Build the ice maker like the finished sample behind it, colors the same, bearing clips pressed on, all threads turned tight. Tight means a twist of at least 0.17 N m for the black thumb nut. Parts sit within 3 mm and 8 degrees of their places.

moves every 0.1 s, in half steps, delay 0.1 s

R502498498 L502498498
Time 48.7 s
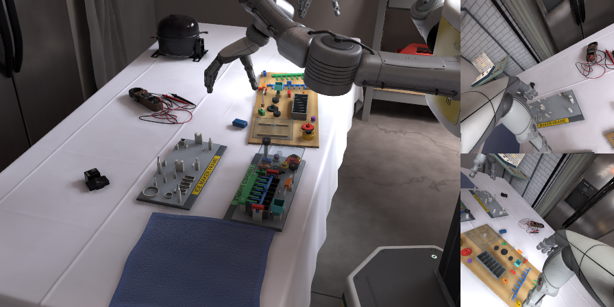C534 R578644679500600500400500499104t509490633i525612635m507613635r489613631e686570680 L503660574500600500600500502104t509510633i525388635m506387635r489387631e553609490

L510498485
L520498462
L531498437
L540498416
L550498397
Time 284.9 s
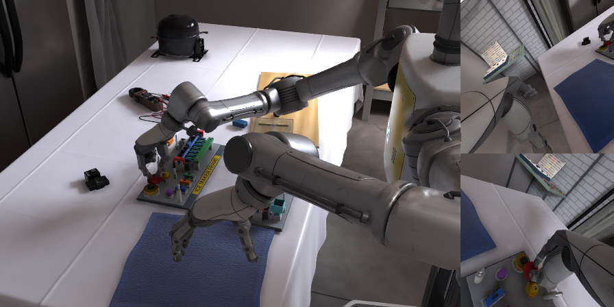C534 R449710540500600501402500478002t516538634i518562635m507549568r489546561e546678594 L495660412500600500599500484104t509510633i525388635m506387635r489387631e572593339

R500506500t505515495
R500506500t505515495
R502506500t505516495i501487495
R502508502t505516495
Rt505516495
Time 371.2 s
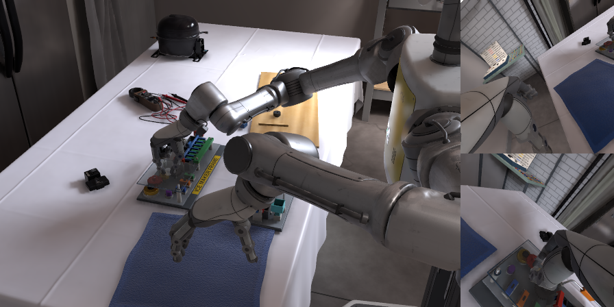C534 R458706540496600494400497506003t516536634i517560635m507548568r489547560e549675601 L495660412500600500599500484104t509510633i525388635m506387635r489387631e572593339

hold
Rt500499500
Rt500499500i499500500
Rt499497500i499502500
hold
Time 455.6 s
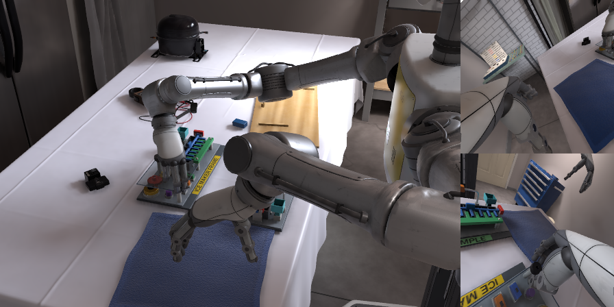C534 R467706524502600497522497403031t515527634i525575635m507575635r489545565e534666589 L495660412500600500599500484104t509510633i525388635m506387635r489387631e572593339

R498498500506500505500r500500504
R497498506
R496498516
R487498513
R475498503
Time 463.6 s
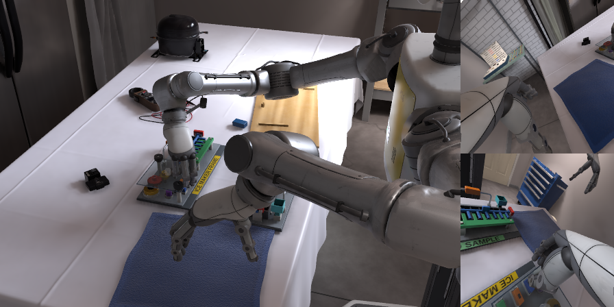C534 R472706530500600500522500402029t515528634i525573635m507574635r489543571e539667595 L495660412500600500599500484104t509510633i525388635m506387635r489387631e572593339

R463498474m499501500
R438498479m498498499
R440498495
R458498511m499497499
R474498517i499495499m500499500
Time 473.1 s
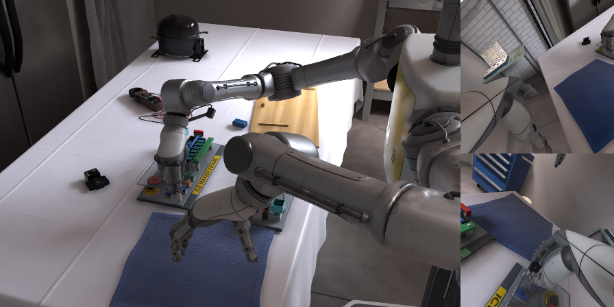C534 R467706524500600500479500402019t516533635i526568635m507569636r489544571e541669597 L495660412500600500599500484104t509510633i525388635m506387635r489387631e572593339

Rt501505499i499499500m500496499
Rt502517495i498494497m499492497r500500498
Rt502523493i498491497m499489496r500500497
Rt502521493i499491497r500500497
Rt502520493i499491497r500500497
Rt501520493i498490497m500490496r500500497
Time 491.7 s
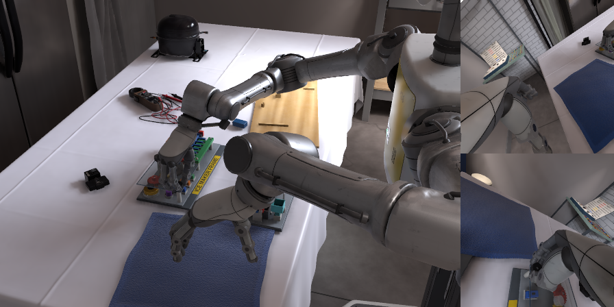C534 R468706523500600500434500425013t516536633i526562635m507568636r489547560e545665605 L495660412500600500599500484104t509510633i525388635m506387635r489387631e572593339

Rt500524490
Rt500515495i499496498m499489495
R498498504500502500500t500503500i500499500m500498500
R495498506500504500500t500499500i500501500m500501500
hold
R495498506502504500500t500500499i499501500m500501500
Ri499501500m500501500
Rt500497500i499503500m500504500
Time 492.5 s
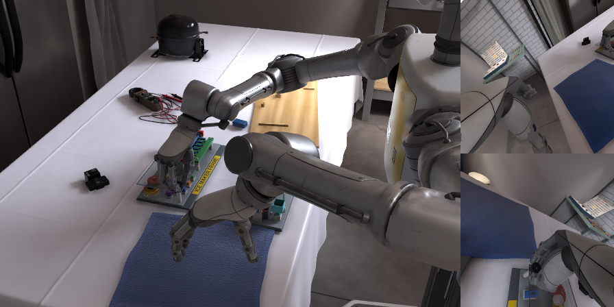C534 R467706523500600500432501427019t516532634i527566635m507570636r489547560e545665604 L495660412500600500599500484104t509510633i525388635m506387635r489387631e572593339

Rt499495500i499508499m500505499r500498504
Rt499494500i499509499r500497507
Rt499497501i499507500m500501500r500497507
R504492500t500498501m500501500r500499506
R504480500t499496500i500504501m500504500r500500504
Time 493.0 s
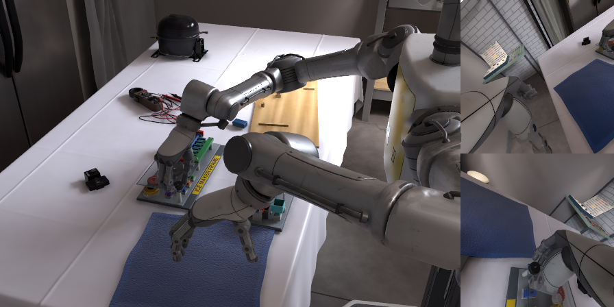C534 R467706524500600501432501427032t515526634i525575635m507574636r489543567e545665604 L495660412500600500599500484104t509510633i525388635m506387635r489387631e572593339

R502462500t499493500i500507501m500508500r500500503
R502442500t498490500i500510501m500511500
R504424500t498489500i500511500m500511500
R506406503t498489500i500511500m500511500
R510398503t498489500i500511500m500511500
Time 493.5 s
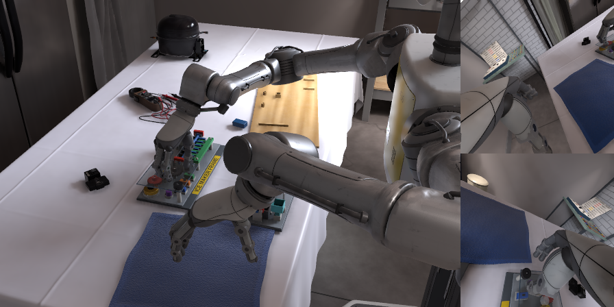C534 R467693524500600501432500427056t513515634i525587636m507587636r489543571e543660606 L495660412500600500599500484104t509510633i525388635m506387635r489387631e572593339

R514400504t498489500i500511500m500511500
R524416503t498489500i500511500m500511500
R536444506t498489500i500511500m500511500
R544474507t498489499i500509500m500511500
R537496508t499490499i500507500m500510500
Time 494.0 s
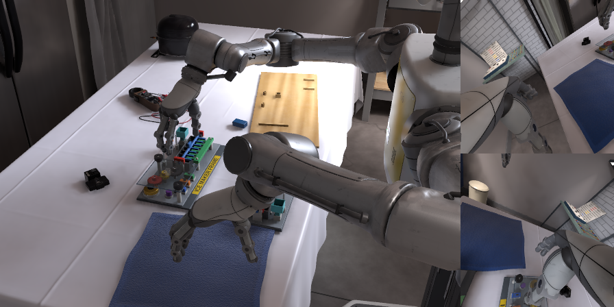C534 R473673524500600501432500427091t510498634i525605636m507604636r489543571e541648609 L495660412500600500599500484104t509510633i525388635m506387635r489387631e572593339

R526506505i500506499
hold
R504502500
hold
hold
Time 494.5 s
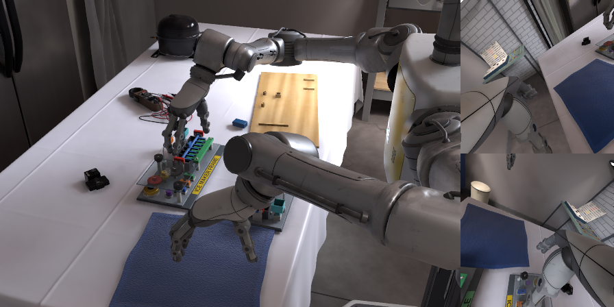C534 R477673525500600501432501427104t509490633i526612635m507612636r489543571e544648612 L495660412500600500599500484104t509510633i525388635m506387635r489387631e572593339

hold
hold
hold
hold
hold
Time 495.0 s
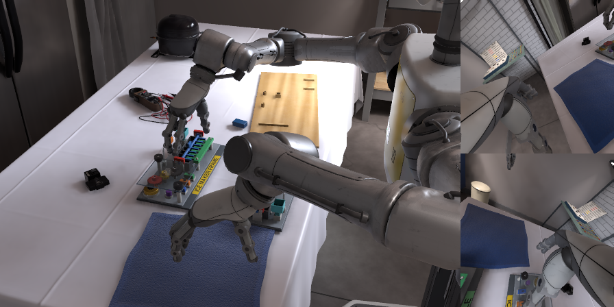C534 R477673525500600501432501427104t509490633i526613635m507612636r489543571e544648611 L495660412500600500599500484104t509510633i525388635m506387635r489387631e572593339

hold
hold
hold
hold
hold
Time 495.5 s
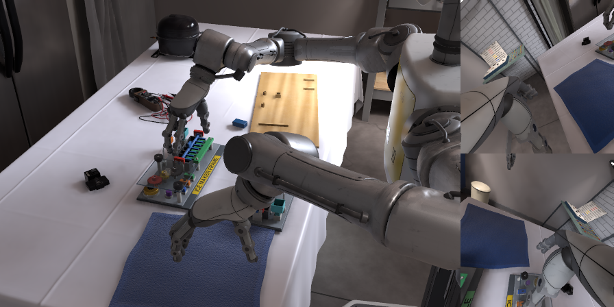C534 R477673525500600501432501427104t509490633i526613635m507612636r489543571e544648611 L495660412500600500599500484104t509510633i525388635m506387635r489387631e572593339

done
